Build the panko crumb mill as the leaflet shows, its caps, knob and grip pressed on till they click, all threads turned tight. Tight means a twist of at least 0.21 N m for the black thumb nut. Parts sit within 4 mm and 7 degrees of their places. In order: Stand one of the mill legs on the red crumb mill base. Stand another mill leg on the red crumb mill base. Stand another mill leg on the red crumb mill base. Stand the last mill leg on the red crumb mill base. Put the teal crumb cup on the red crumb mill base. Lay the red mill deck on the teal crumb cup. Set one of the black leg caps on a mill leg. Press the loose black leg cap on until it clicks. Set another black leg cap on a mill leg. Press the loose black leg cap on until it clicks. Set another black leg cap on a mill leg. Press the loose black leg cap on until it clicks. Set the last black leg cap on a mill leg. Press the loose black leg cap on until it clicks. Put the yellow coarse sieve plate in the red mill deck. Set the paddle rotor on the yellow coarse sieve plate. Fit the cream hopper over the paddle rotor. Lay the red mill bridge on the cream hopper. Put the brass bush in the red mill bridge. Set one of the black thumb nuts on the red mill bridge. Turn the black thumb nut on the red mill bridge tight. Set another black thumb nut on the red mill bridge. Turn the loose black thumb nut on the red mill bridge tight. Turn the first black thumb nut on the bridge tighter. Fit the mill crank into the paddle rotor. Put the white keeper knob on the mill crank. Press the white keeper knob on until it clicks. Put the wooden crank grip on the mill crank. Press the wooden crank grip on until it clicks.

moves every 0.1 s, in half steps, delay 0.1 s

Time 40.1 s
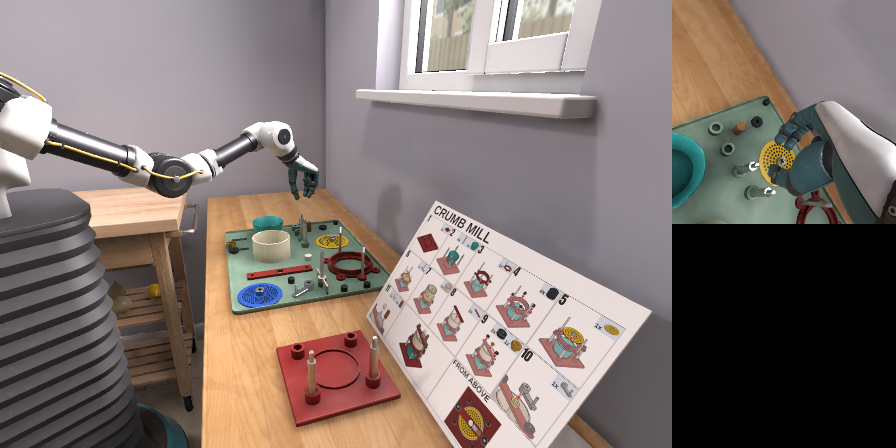C522 R476581521500600500567500574026t515527624i523568625m506568625r490540566l478539560e401549452

R494544502
R491566499
R491572495500498500500
R491566495
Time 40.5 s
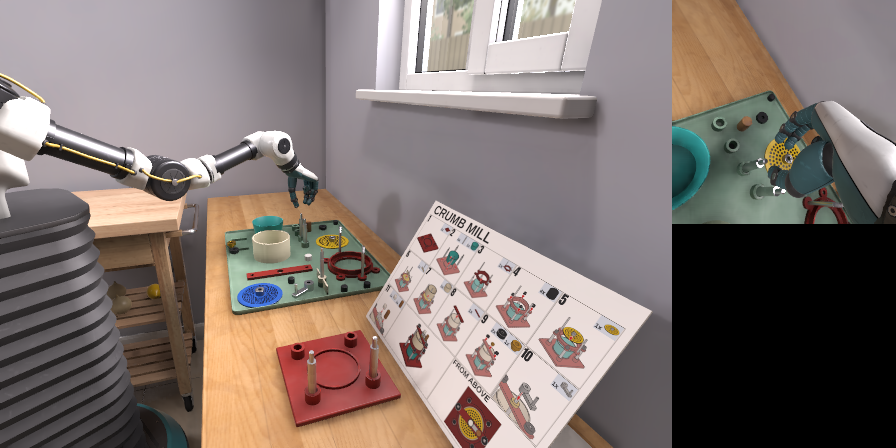C522 R475592522500600500567500574030t515525624i523569625m506569625r490540566l478539560e400553451

R494550496
R497534499
R497526499
R497512499
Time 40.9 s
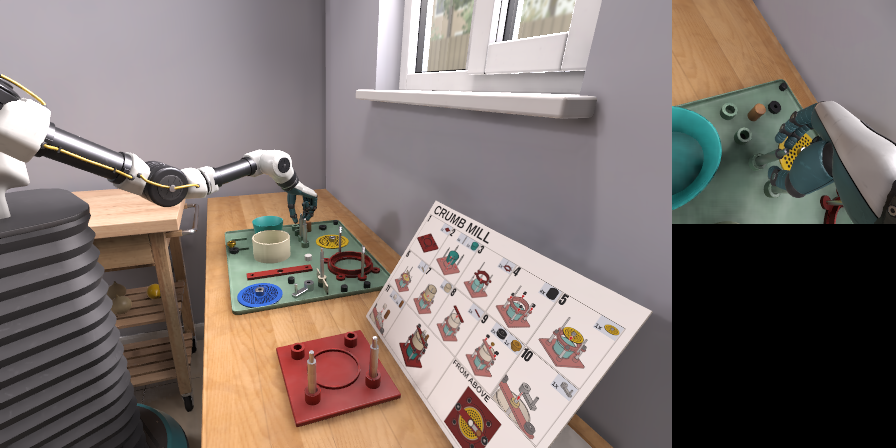C522 R475603521500600500566500575030t515525624i523569625m506569625r490540566l478539560e400554450

hold
hold
hold
R497496503t500504500i500496500m500495500
R498498505502500499500
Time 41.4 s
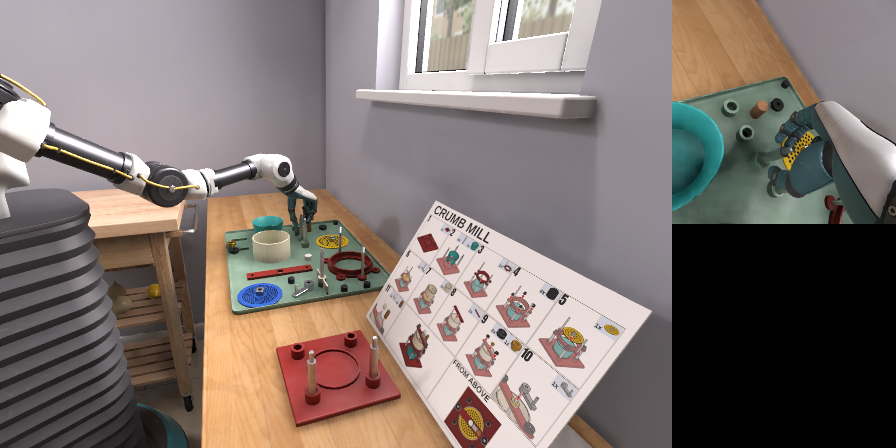C522 R475604521500600500566500575030t515525624i523569625m506569625r490540566l478539560e400554450

Ri500496500m500495500
Rt500503500i500495500m500495500
Rm500495500
Rt500503500i500495500m500495500
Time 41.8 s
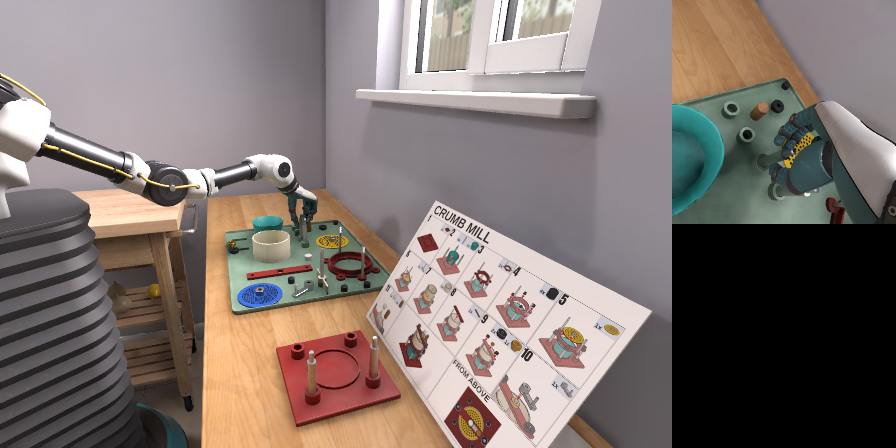C522 R475604522500600501566499575019t515529624i523564625m506563625r490540566l478539560e400554450

Rt500503500i500495500m500495500
Rt500503500i500495500m500495500
Rt500503500i500495500m500495500
Rt500503501i500495500m500495500
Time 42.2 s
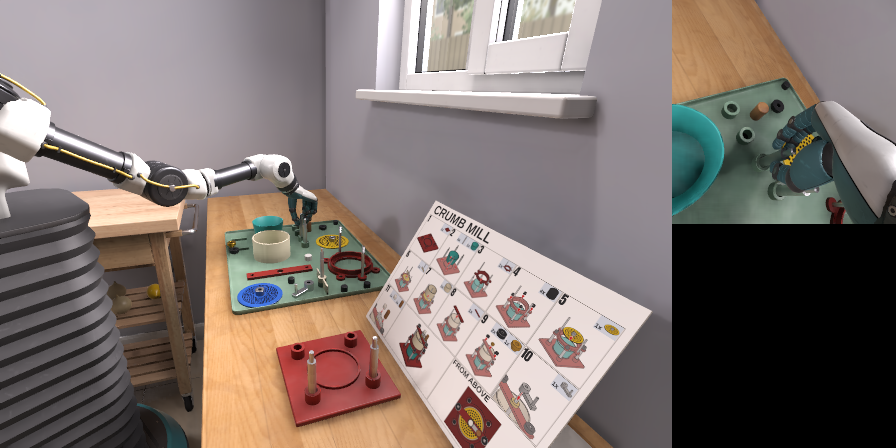C522 R475604522500600501566499575010t515532624i523558625m506557625r490540566l478539560e400554450

Rt500499500i500495500m500500499
R497492499
R497472499t500506498i500498499m500497498r500500499l501500499
R497446499t501508498r500500497l501500497
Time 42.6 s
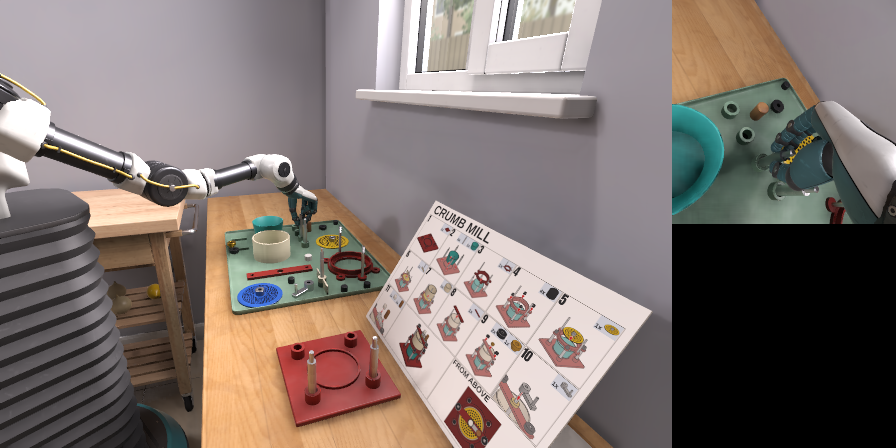C522 R475604522500600501566500575009t515531624i524554626m506556625r490540566l478539560e400554450

R497418499t501507499i500501500
R497400499i499500500m500496499r500500497
R501390491500504500500i499498499r500500497l500500498
R507394480500510500500t499506498m500495498l500500498
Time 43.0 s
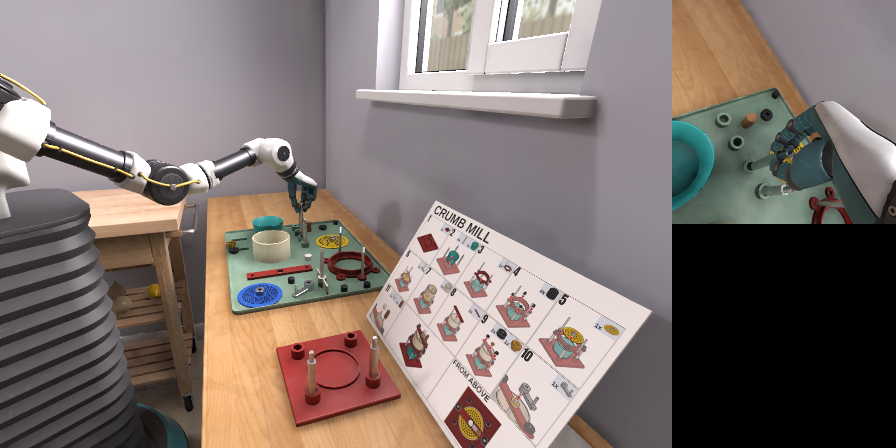C522 R475587521500600501567499575007t516533624i524555626m507556626r490540563l479539557e400552451

R519426451500520500500t499507498m499494498r500500497l500500498
R530464422498530501500l500501498
R537492407498538501500r500501498
R539500406500540500500r500501498l500501498
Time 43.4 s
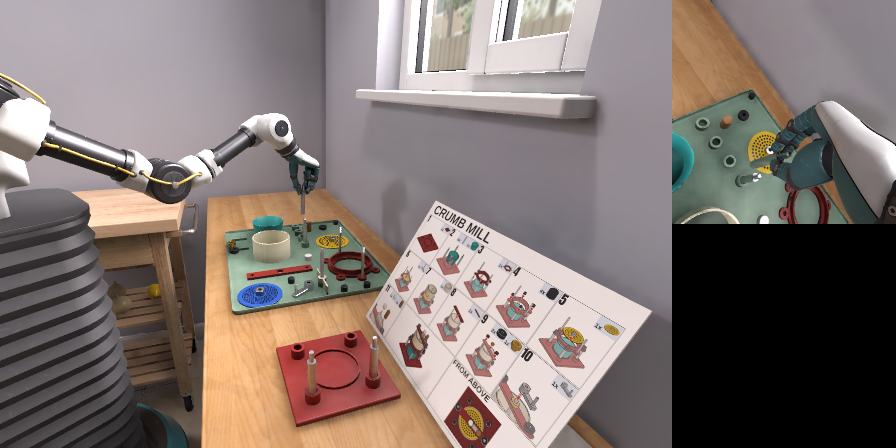C522 R480575510500600501578500563006t516533624i524554625m506555626r490540560l479540554e403555446

R538504408500538500500
R536504409500538500500
R537502407497538499500m500495497r500501499l500501499
R534504405497538499500
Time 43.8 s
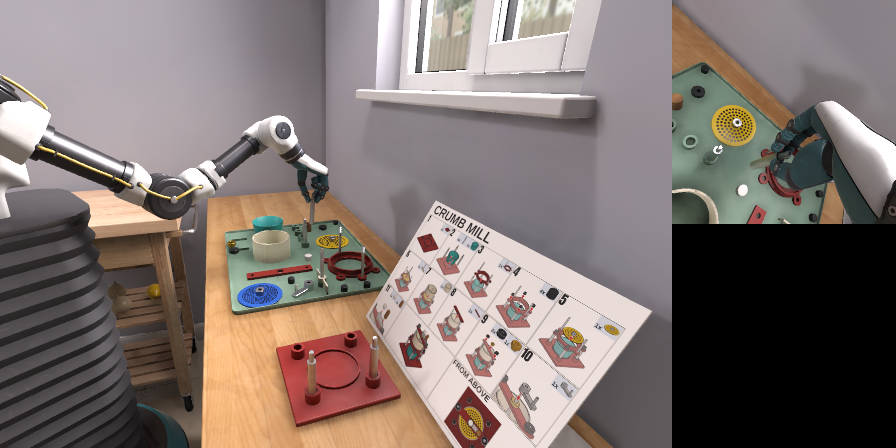C522 R489577491500600501592499539006t516533624i523554625m506555626r490541558l478541553e407560437

R534502405500538500500
R532504404500540500500
R531504403500540500500
R527504400498538501500
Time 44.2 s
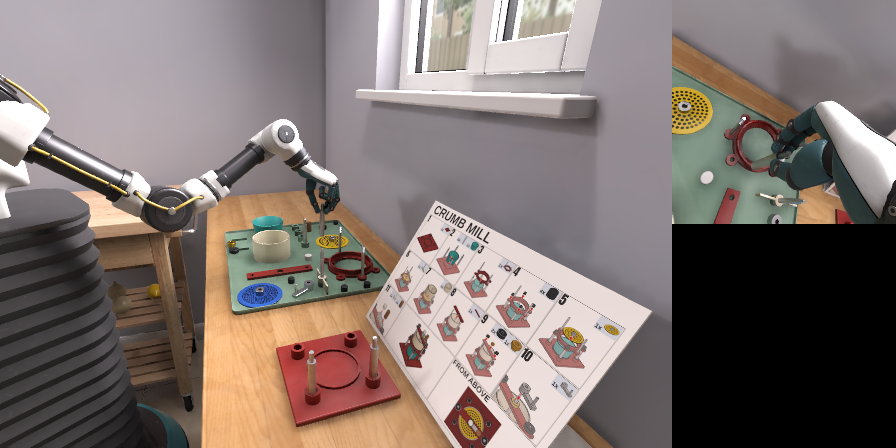C522 R496578471500600501599499512006t516533624i523554625m506555625r490542558l478542552e411563426

R526502400498538501500
R523502399500538500500
R520502398499538498500
R519502395497538499500
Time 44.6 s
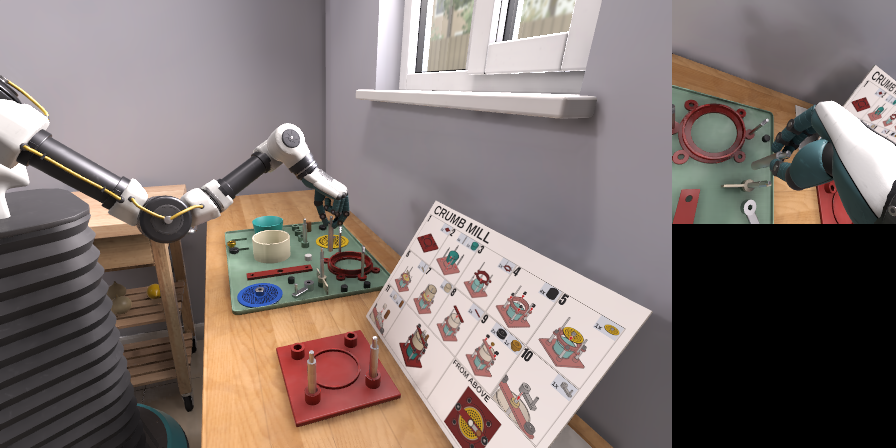C522 R502580450500600501599500484006t516533624i523554625m506555625r490542558l478542552e415565413

R517502395498538501500
R514502394500538500500
R514504392500538500500
R513502391500538500500
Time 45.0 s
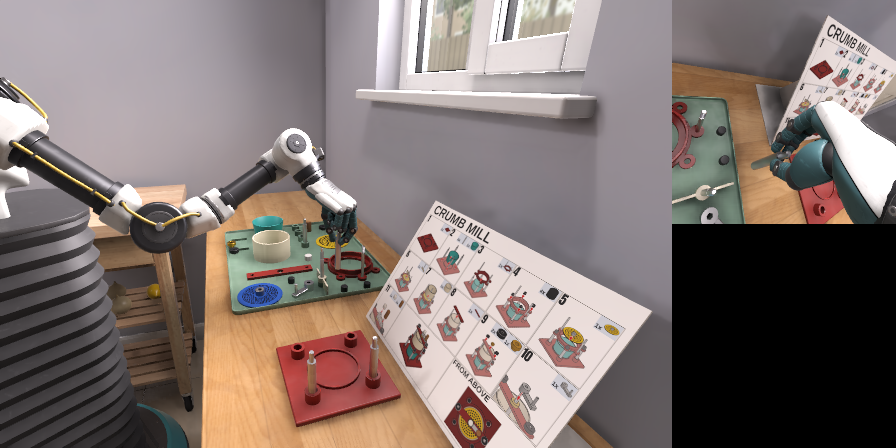C522 R506581428500600500591500458006t516533624i523554625m506555625r490542558l478542552e418564399

R513502391500540500500
R511504391498538501500
R511504391498538501500
R511510396500538500500
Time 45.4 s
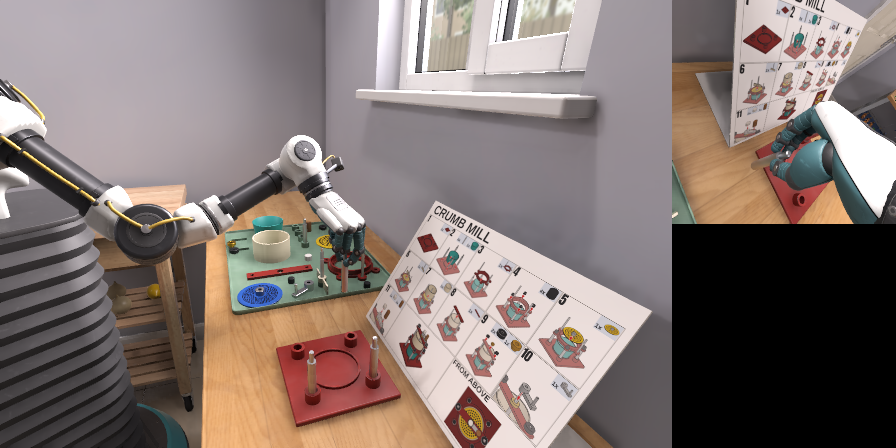C522 R509583405500600500576500435006t516533624i523554625m506555625r490542558l478542552e421560386

R507528419499530498500
R504548448499518498500t498507498i500499500m500494497
R499552477498508501500
R497542493
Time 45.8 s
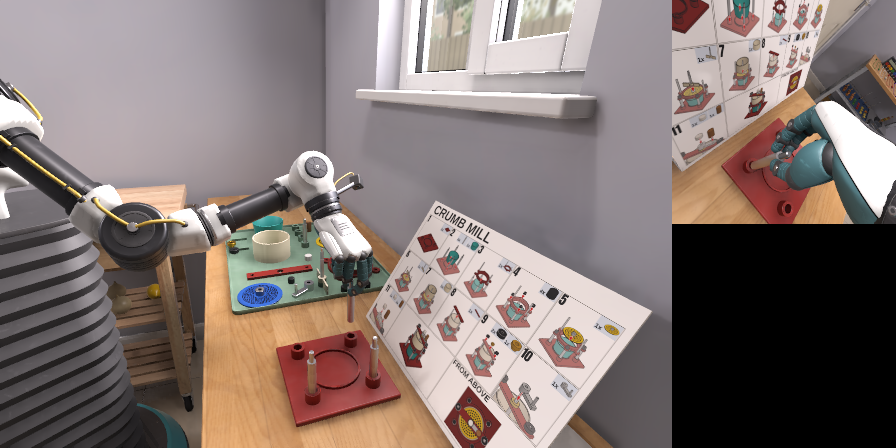C522 R511591390500600500562500422006t515533624i524554625m506555625r490542558l478542552e421559381

R496522502
R496506502
hold
hold
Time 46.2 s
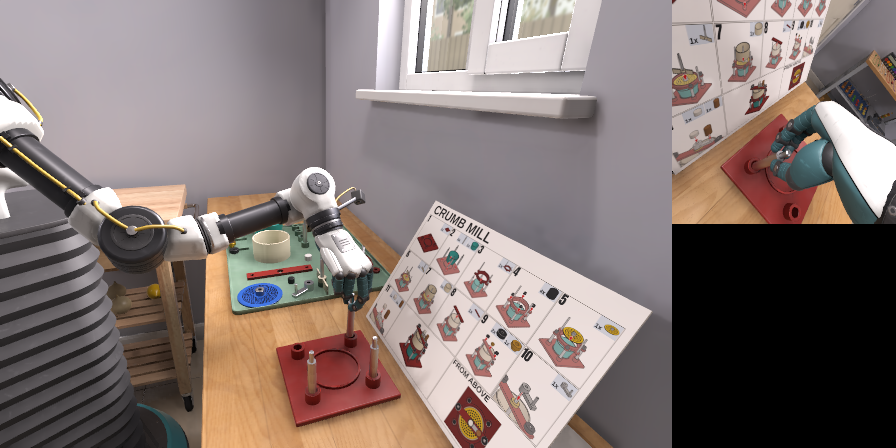C522 R511595390500600499562499422006t515533624i524554625m506555625r490542558l478542552e420560381

R498506501501500497500
R498512501502500495500
R496514500
R496510500
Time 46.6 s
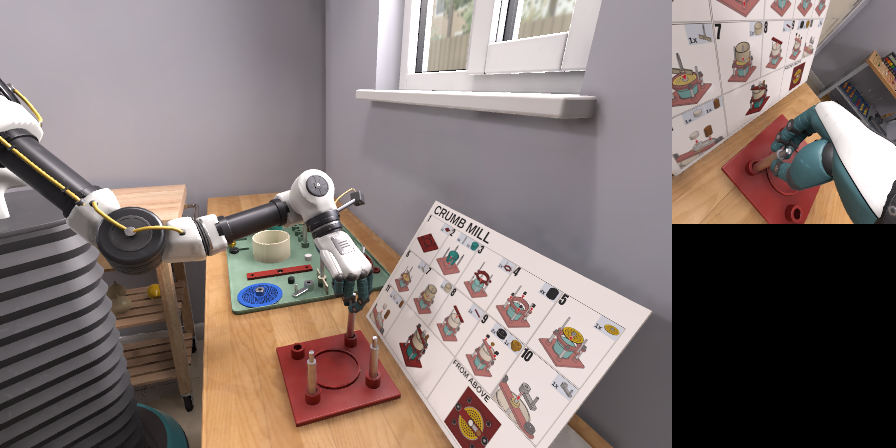C522 R512597390503600500562498421005t513534624i524556626m506552624r490542558l478542552e419561380

R496508502t502506499i498494498m500499500
R496512502
R496518502
R496522502t504505499m500501501
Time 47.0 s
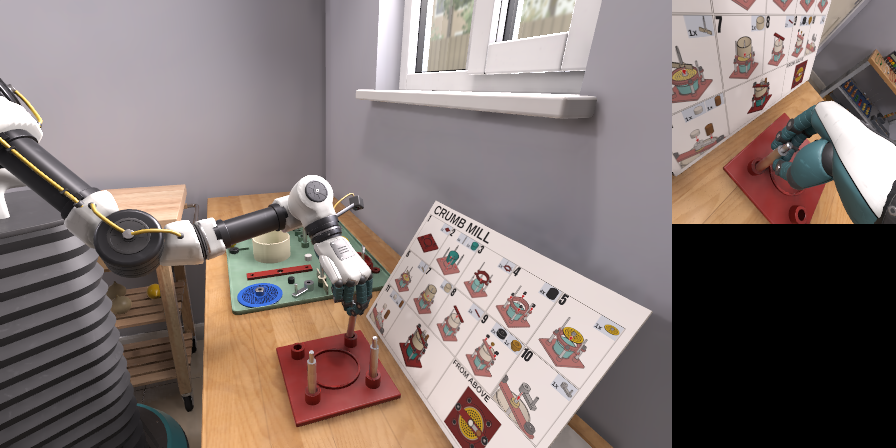C522 R512599390503600500562499422003t512536624i524557626m506550623r490542558l478542552e418562381

R496518502
R496512502
Rt501504499i500496499m500499500
Rr499501500
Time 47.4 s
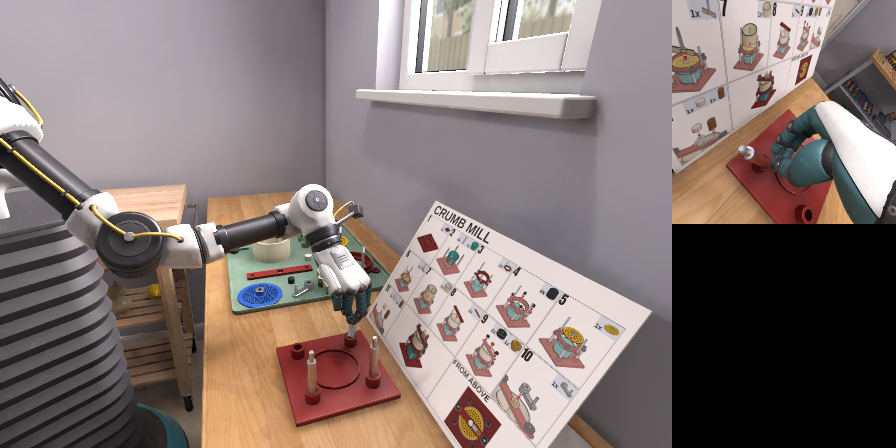C522 R511603390502600500562499422000t516540623i523551624m506551624r490542558l478542552e418563382

Rt499501501i501499501m500500501r500498509l501497508
hold
R497496499t499502501r500499507
Rt500504500l500500502
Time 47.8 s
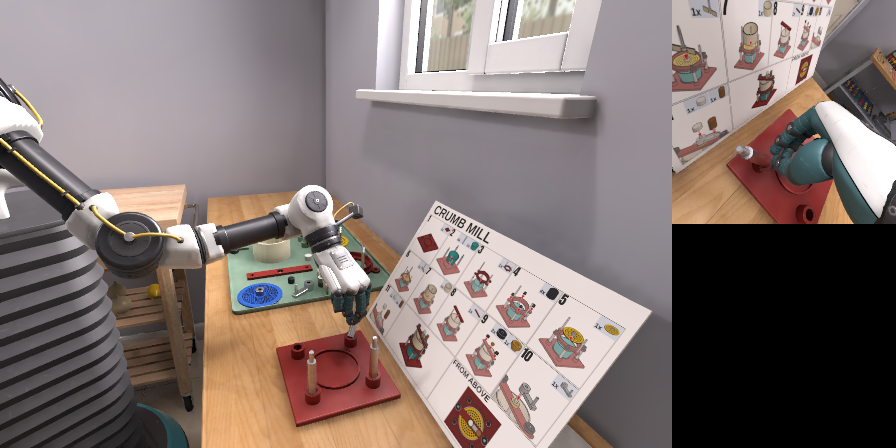C522 R511603390502600500562499422000t515540624i524551626m506551625r490540565l479539559e418563382

Rt500504499i499497499m500498499l500501500
Rt501507497i499496498m500496498r500500497l500500498
Rt500503499i499497499m500497499l501500497
Rt500503499r500500498l501500498
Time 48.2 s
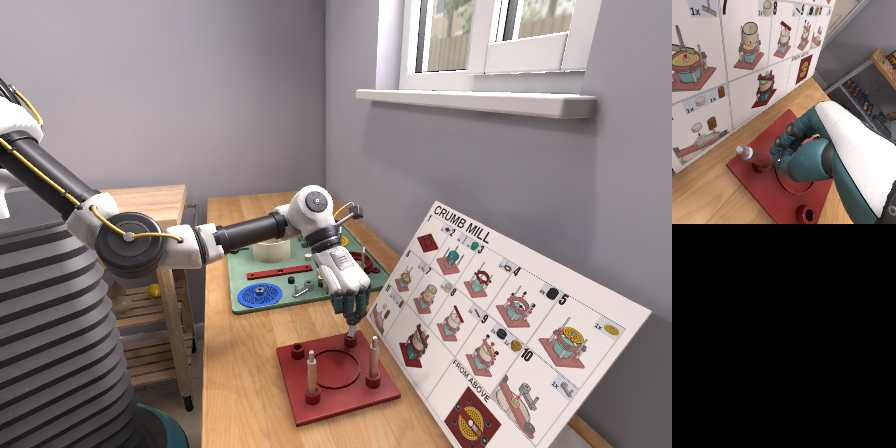C522 R511603390502600500562499422000t515541624i524550625m506550625r490540564l479539558e418563381

R497480499t500500499i500501500m500501500
R497458499t500493500i501509501m500510501r500500501l500500501
R496434500497498503500t500485500i502516500m500517500r500500502l500500502
R495418498494496507500t500484501i500517500m500517500
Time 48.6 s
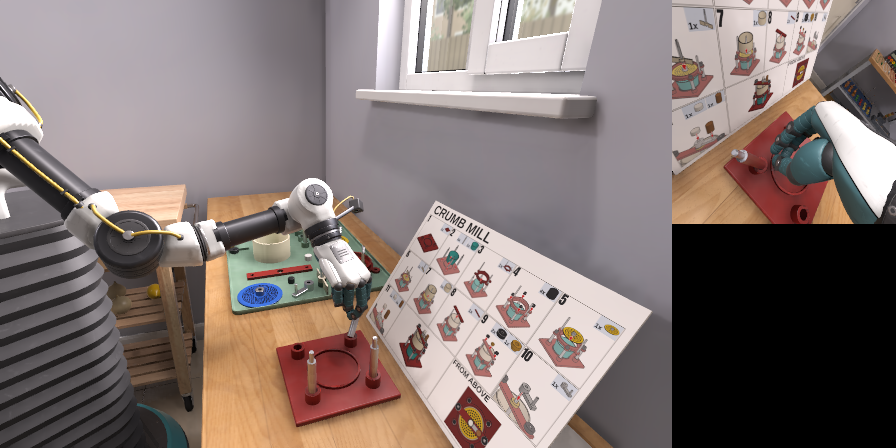C522 R511596390502600500562499422007t515535624i524557626m506558625r490540564l479539558e419561380

R492426492489492511500r500500502
R490444487482490518500t500495500i499506500m500505500
R488462486477486523500
R486468488478486524500
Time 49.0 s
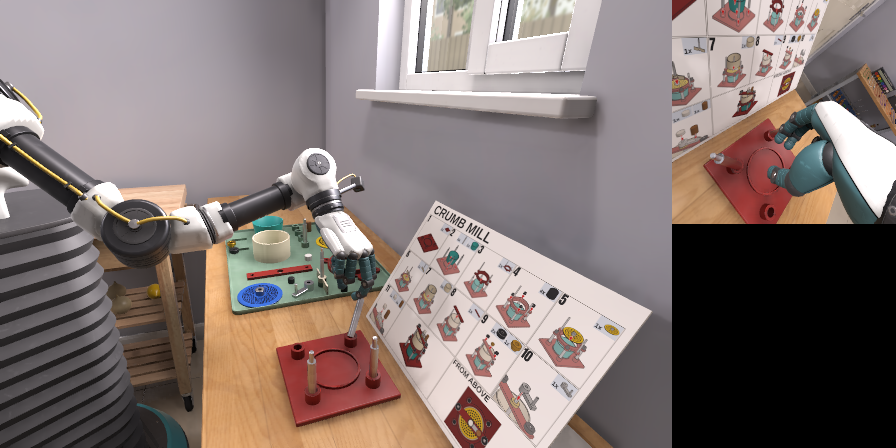C522 R509584387491599488568498427029t515525624i524569625m506569625r490540566l479539559e423557383

R488470486477486523500
R488470486475486523500
R486472486475486523500
R486474486477486523500
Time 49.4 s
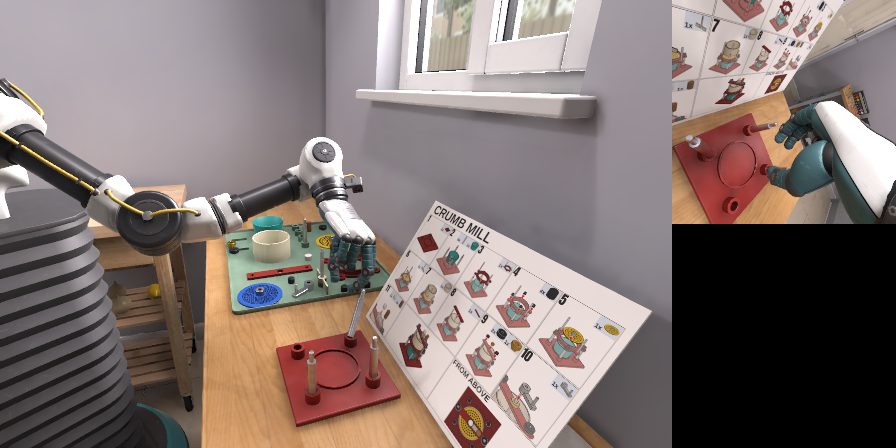C522 R507579384476593470575498434030t515524624i524569626m506569625r490540566l479539559e425555389

R488476488482488518500
R490480491486490514500
R493488494492494508500
R495494498497498503500
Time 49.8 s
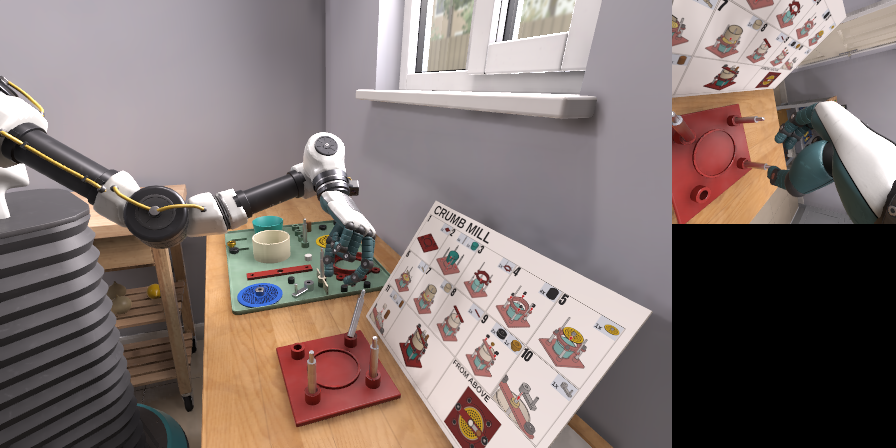C522 R505575381469586459580500440030t515524624i524569626m506569625r490540566l479539559e426554391

hold
hold
hold
B503497507
B511492523
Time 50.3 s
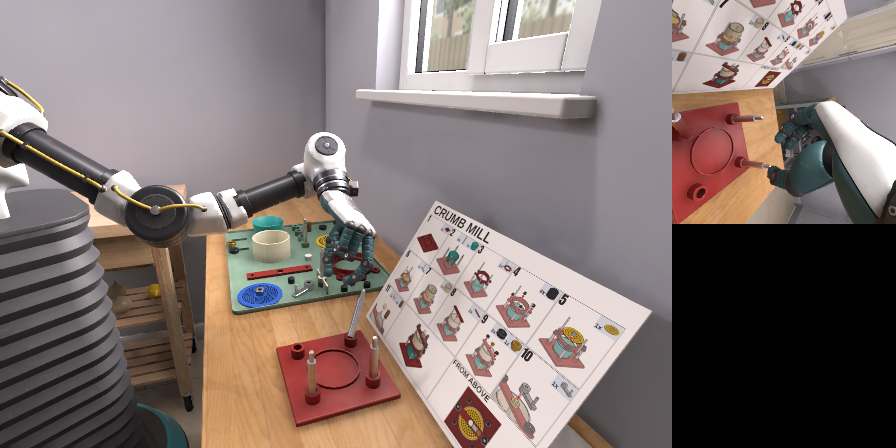C522 R505575381469586459580500440030t515524624i524569626m506569625r490540566l479539559e427553392

B519486540
B524483549
B523483547
B518487536
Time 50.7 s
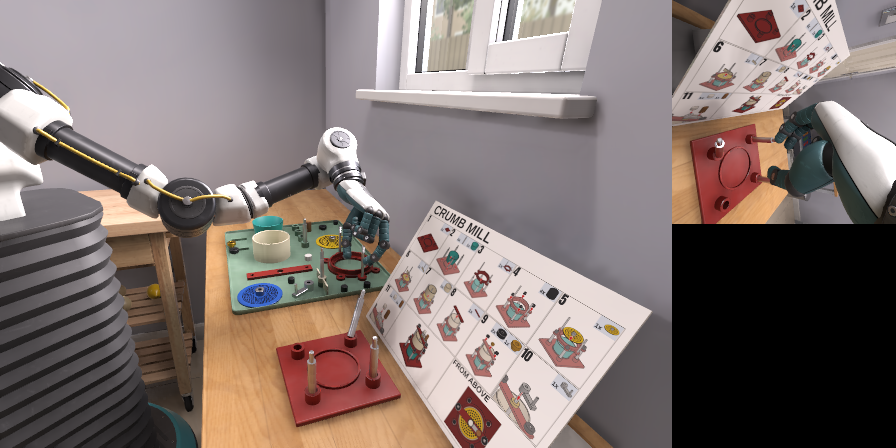C522 R519576406474586456587501450030t515524624i524569626m506569625r490540566l479539559e441553410

B509493519
hold
hold
hold
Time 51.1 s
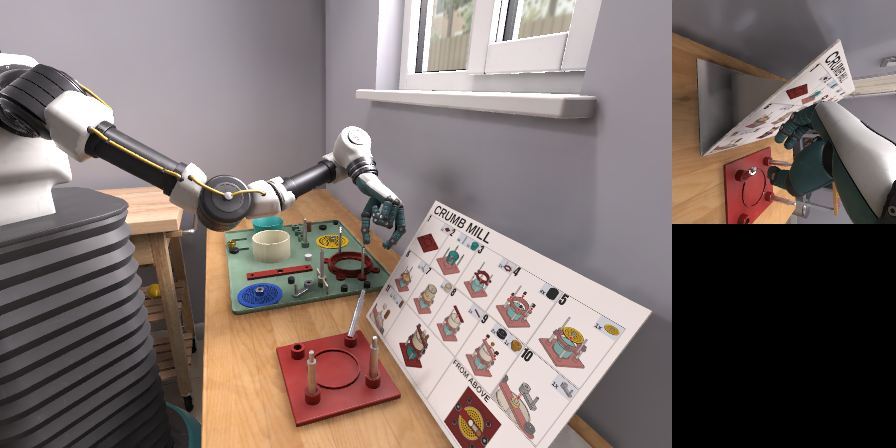C522 R524575417477586454589500455030t515524624i524569626m506569625r490540566l479539559e444554413

hold
hold
hold
hold
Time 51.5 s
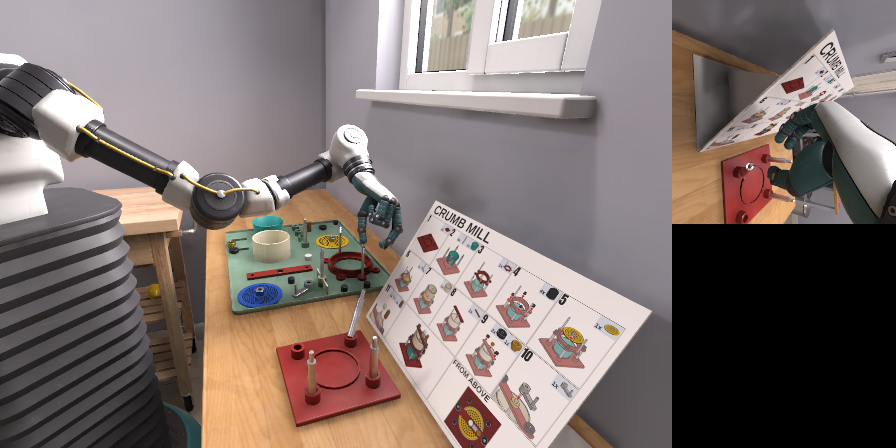C522 R524575417476586454589500455030t515524624i524569626m506569625r490540566l479539559e444553414

hold
hold
hold
R497506497498496505500
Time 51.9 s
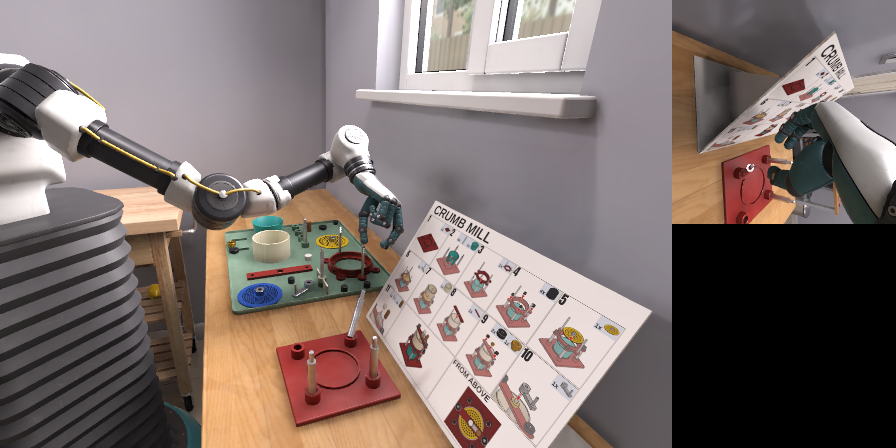C522 R524575417477586454589500455030t515524624i524569626m506569625r490540566l479539559e444553414

R496514495496490510500
R493522494491484515500
R492528492490480517500
R492530490490480517500
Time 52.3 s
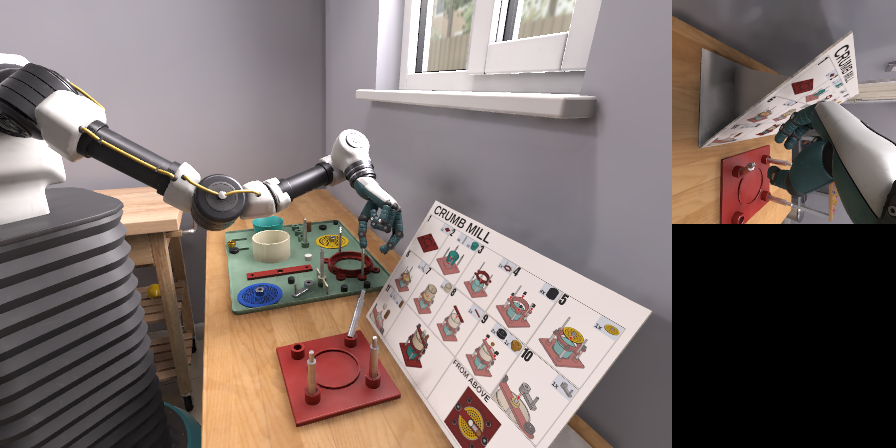C522 R523579416474582449592506462030t515524624i524569626m506569625r490540566l479539559e443555414

R494526490490482517500
R494520492493486514500
R494514496496490510500
R495506498498494505500
